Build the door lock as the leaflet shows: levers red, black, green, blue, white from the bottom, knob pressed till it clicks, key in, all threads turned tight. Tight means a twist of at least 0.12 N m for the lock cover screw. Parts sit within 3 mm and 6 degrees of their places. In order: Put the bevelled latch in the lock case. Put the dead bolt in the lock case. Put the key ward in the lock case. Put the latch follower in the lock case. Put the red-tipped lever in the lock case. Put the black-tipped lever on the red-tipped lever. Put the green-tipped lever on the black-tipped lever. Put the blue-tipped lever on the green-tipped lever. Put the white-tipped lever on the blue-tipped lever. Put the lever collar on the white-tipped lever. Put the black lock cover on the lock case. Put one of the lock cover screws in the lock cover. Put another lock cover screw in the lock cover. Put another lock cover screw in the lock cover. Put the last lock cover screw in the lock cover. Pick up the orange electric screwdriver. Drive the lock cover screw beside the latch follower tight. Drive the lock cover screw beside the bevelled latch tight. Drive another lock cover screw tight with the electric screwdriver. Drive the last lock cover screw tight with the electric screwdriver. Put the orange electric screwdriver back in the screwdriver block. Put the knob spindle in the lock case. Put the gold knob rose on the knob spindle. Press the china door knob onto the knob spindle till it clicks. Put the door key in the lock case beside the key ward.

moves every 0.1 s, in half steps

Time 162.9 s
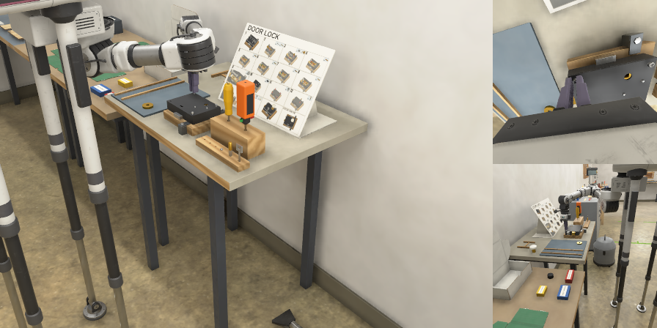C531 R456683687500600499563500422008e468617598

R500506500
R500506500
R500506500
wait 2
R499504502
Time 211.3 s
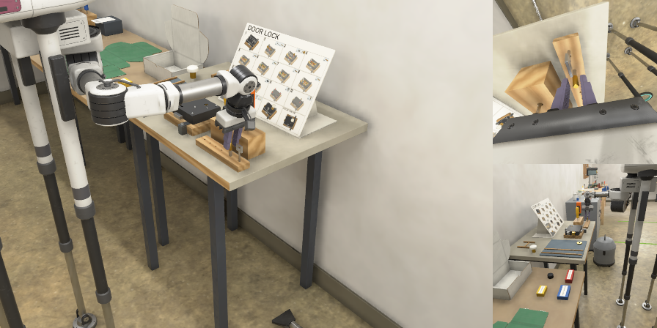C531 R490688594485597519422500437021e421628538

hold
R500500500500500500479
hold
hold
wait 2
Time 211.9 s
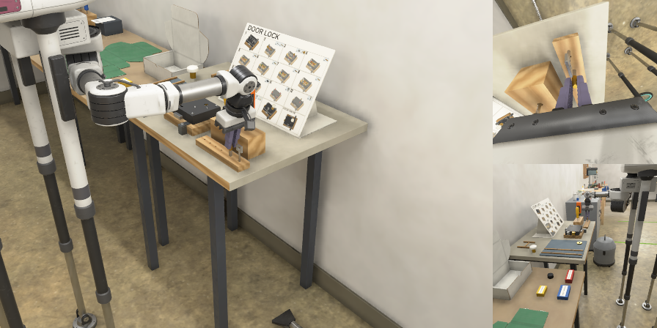C531 R490688594485597519422500437010e420628538

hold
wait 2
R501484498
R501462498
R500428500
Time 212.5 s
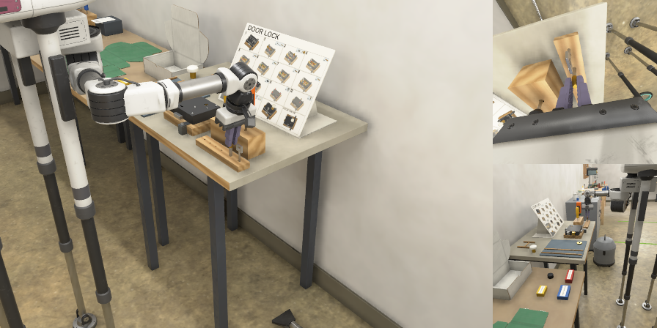C531 R490684593485597519422500437010e420626538

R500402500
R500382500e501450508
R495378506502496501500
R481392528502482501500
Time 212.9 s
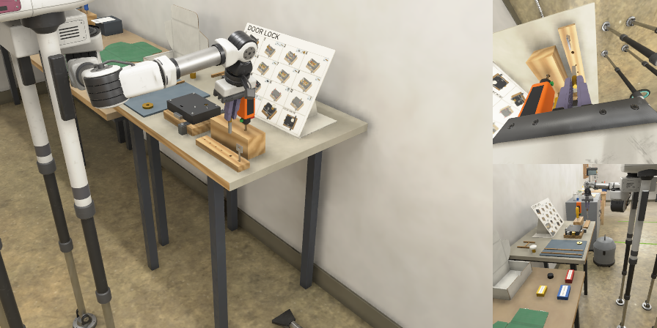C531 R490661594485597519422501437010e420616540

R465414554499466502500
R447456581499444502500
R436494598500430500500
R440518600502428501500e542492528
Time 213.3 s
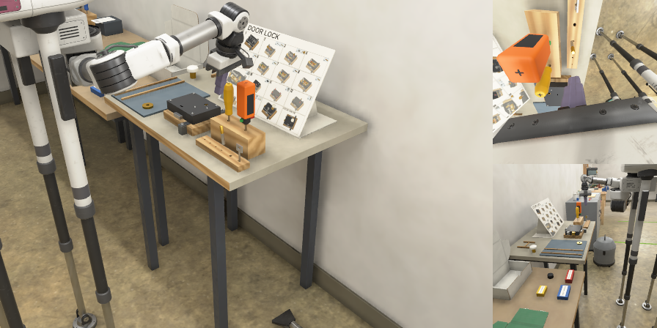C531 R480650609479597512450500413000e425610544

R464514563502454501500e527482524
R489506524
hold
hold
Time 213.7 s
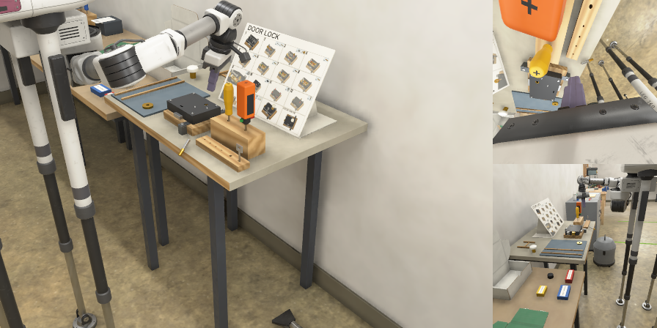C531 R476652617477597508469500405000e429608547

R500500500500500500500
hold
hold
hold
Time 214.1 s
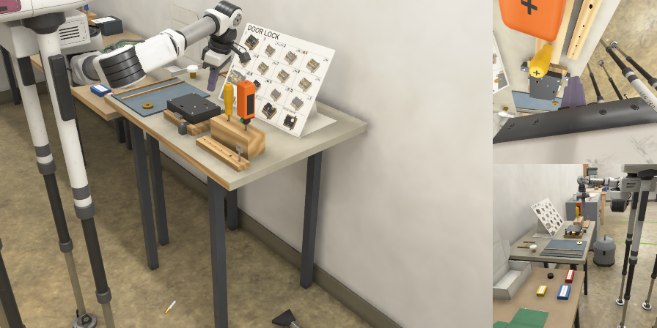C531 R476652617477597508469500405000e429608547

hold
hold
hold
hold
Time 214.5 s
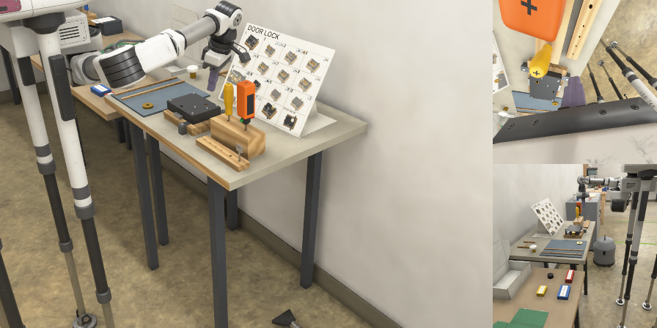C531 R476652617477597508469500405000e429608547

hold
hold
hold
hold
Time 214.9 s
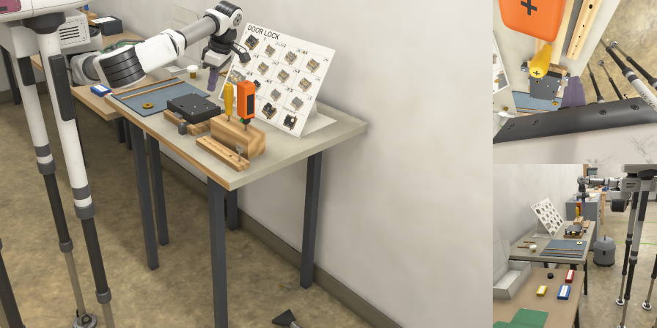C531 R476652617477597508469500405000e429608547

R500490500
R500478500500500500540
R500462500500500500540
R500456500500500500540
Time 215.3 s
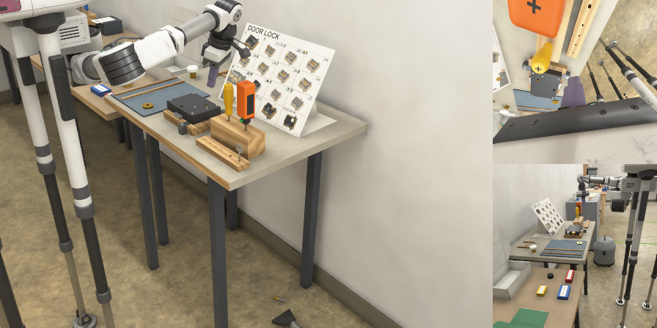C531 R476648617477597508469500405003e429606547

R500462500500500500540
R500476500500500500540
R500490500500500500528
hold
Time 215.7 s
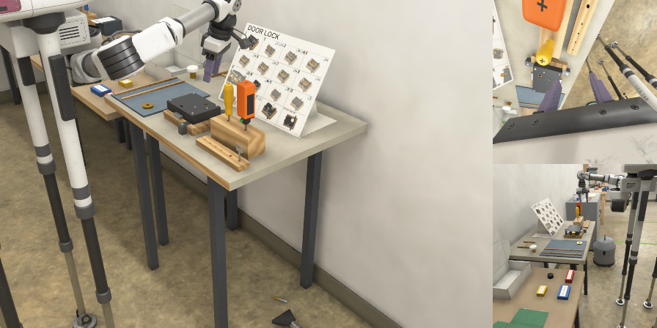C531 R476642617477597508469500405060e428603548

R500500500
hold
hold
hold
hold
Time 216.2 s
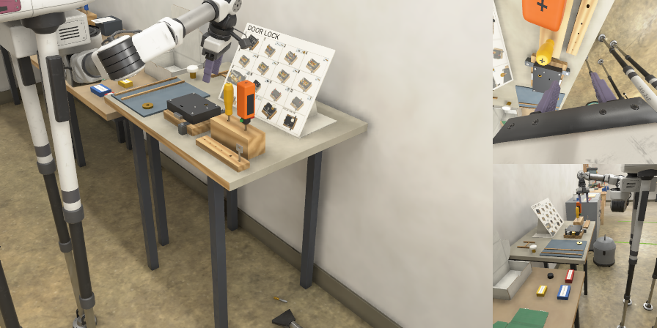C531 R476642617477597508469500405060e428603548

B498500500
B490500500
B479500500
B467500500
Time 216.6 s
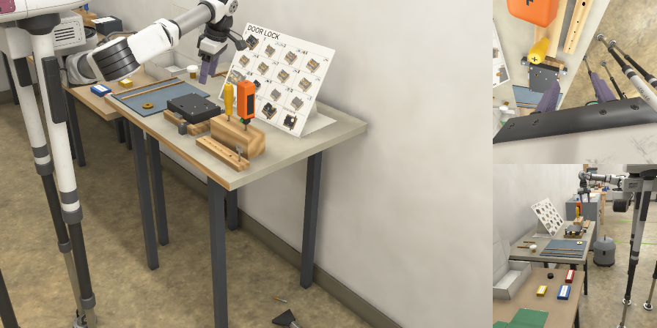C531 R472642614477597508469500405060e425603546

B457500500
B448500501
B441500501
B435500501
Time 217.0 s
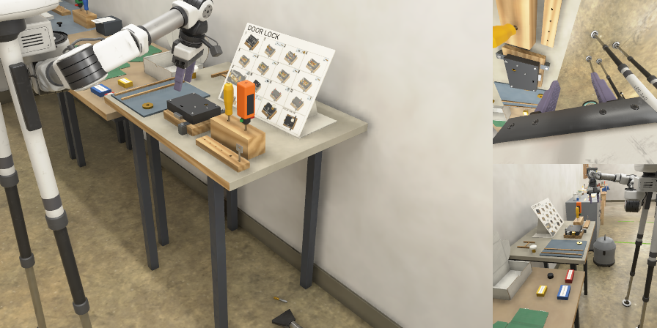C531 R454642601477597508469500405060e409603534

B432500500
B430500500
B431500500
B433500501
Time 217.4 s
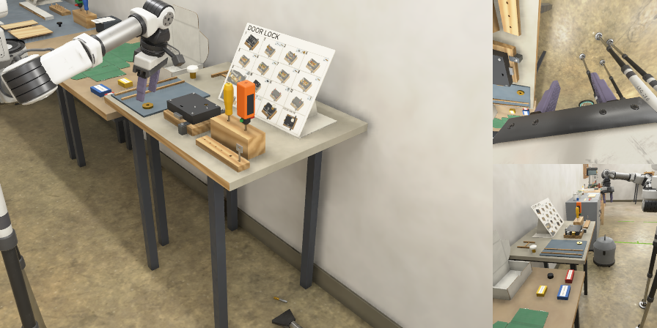C531 R431642583477597508469500405060e386603516

B438500501
B444500501
B451500500
B460500500
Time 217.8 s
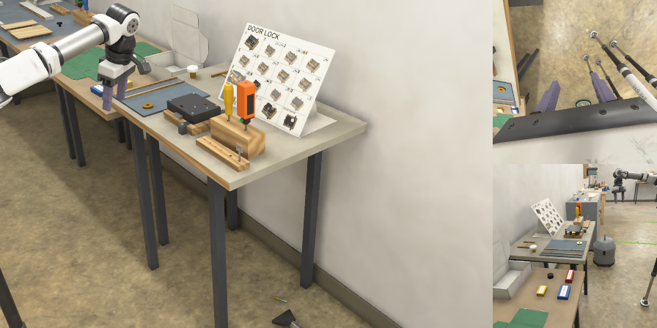C531 R413642569477597508469500405060e368603501

B471500500
B482500500
hold
hold
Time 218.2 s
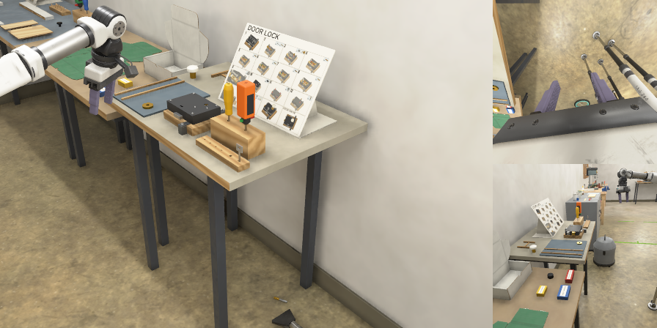C531 R407642565477597508469500405060e361603495

hold
hold
hold
hold
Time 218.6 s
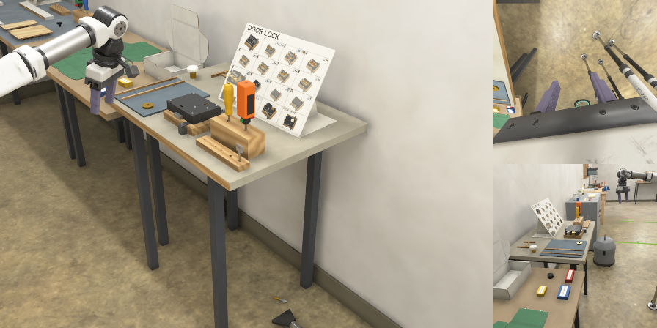C531 R408642565477597508469500405060e361603496

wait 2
R500502500
R500506500e500506500
R500514500e500514500
R500520500e500522500
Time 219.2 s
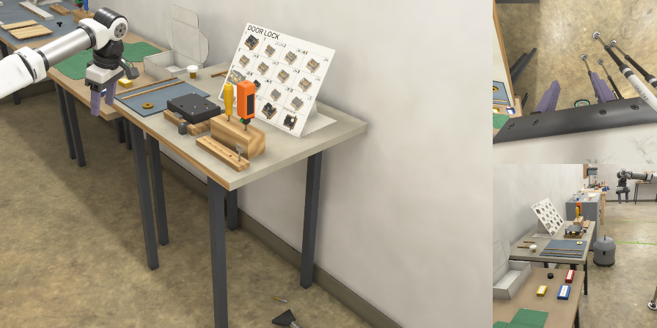C531 R408644565477597508469500405060e361604496

R500526500e500528500
R500532500e500534500
R500540500e500540500
R500546500e500544500
